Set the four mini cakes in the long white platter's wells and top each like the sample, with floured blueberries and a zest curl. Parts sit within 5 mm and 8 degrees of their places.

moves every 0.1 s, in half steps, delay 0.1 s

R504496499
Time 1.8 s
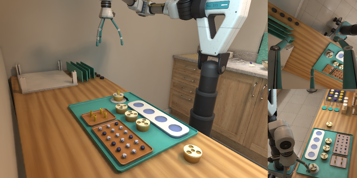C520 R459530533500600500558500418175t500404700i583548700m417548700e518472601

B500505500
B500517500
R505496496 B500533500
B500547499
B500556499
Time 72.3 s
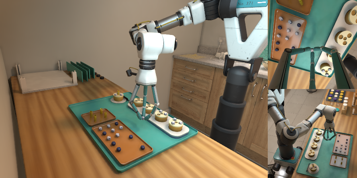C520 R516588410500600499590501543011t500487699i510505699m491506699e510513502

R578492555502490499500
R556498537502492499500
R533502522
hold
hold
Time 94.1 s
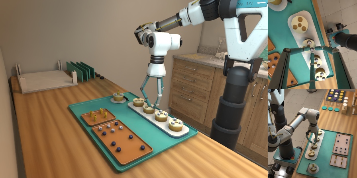C520 R527589438500600500597500474020t500483699i514508699m486508700e518514529

R458482454500476500500
R436490431501466502500
R421498415501460502500
R413506406500458500500
R409512404500458500500
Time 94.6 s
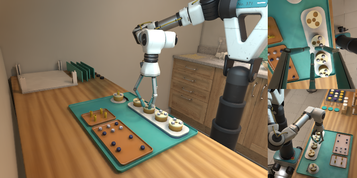C520 R518586429500600500599500489020t500483699i514508699m486508700e514513520

R408518402498458501500
R409520404498458501500
R418522412498458501500
R429522426498460501500
R449520444498464501500
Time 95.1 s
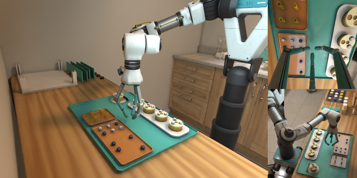C520 R499590411501600501598499518020t500483699i514508699m486508700e511514501

R465516464500472503500
R482510478498482504500
R492504491
R500500497498496501500
hold
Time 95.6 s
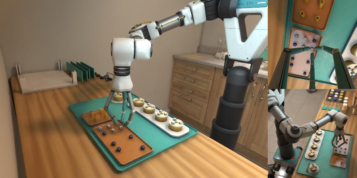C520 R492594404500600500594500535020t500483699i514508699m486508700e510513493

R503498500
hold
R503500500
R504510499e499498498
R503520497
R503522497
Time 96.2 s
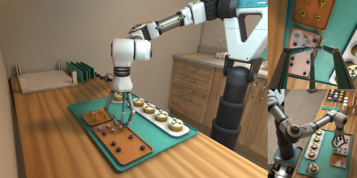C520 R491595404500600500593500536020t500483699i514508699m486508700e510514493

R502516499t500502500i498499500m502499500
R503510500t500504500i496497500m504497500
hold
Rt500504500i496498500m504498500
Rt500499500i499500499m501500499
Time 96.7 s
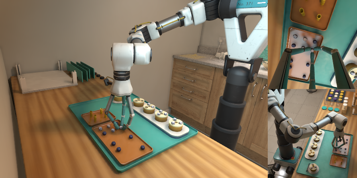C520 R491598403500600500593500536013t500487699i511506700m489506700e511514493

Rt500503499i494497498m506497498
hold
Rt500504499
Ri496497498
hold
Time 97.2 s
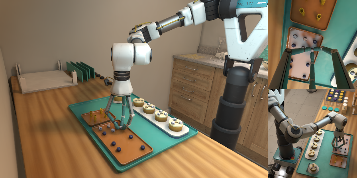C520 R491598403500600500593500536011t500487699i510506699m490506699e511514493

R507490505
R513480513
R528470534500496500500
R547464557500492500500
R565462583500490500500
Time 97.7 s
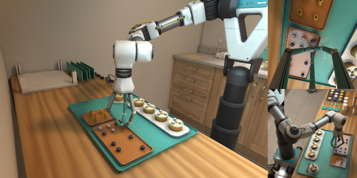C520 R494595406500600500593500537011t500487699i511505699m490506699e510514495

R579460601500490500500
R587460610500490500500
R589464613500488500500
R586470606502488499500
R577476595502488499500
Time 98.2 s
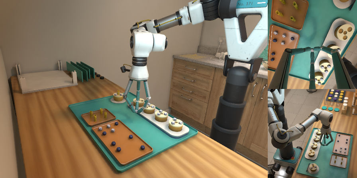C520 R509588425499600499590501543011t500487699i511505699m490506699e512510515

R561486572502490499500
R543494550502492499500i495498499m504497498
R526498528
R514500514
hold
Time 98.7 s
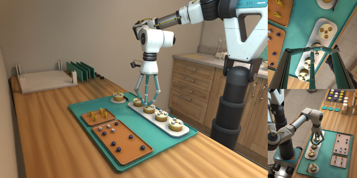C520 R519586437500600500588501548011t500487699i511506699m490505699e515508528

hold
hold
hold
R503504497
R503510497
R503514497
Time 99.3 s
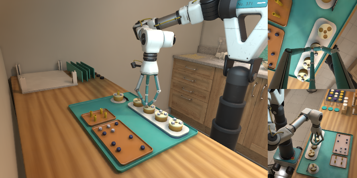C520 R519586438500600500587500549011t500487699i510506699m490505699e515508529

R502512499t500503499i497498499m503498499
R503508500t500501500i499499500m501499500
R503504500t500499500i501500500m499500500
Rt500498500i501501500m499501500
Rt500498500i502501500m498501500
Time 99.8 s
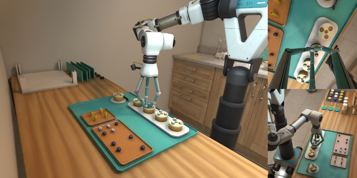C520 R519589438500600500587500549013t500486699i511506700m489506699e515509528

Rt500498500i502501500m498501500
Ri502502500m498502500
hold
Rt500499500i501501500m499501500
hold
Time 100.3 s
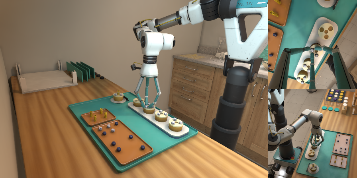C520 R519589438500600500587500549019t500484699i514508700m486508699e515509528

hold
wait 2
R499492496
R491486489
R472484471500502500500
R451490455500506500500
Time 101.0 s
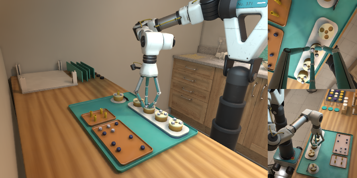C520 R519588437500600500587500549020t500483699i514508700m486508699e515508528

R427496436500508500500
R411502423500510500500
R402506415500510500500e482504417
R398508410500510503500e482502409
R398512410500508503500
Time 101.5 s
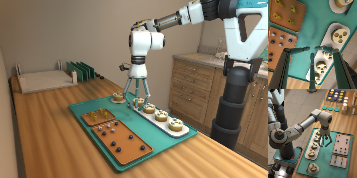C520 R504588426501600500590499544020t500483699i514508700m486508699e512509517

R400514411500508503500
R407516421498508501500
R420516431498510501500
R440516448
R460514463500506503500
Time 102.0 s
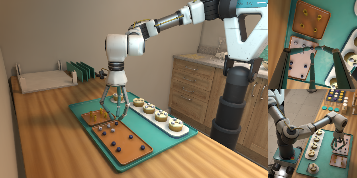C520 R485592410501600500592499539020t500483699i514508700m486508699e509510498

R479510481500504503500
hold
hold
hold
hold
